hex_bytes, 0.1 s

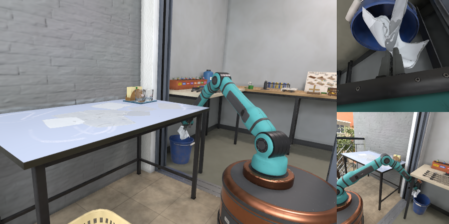R 194 593 2038, -20 83 52, -93 0 -37, 3. Base. Camera 1015, 1 20 98, 100 -4 0

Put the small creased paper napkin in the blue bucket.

7E18029227FD7F0803F3C800800800
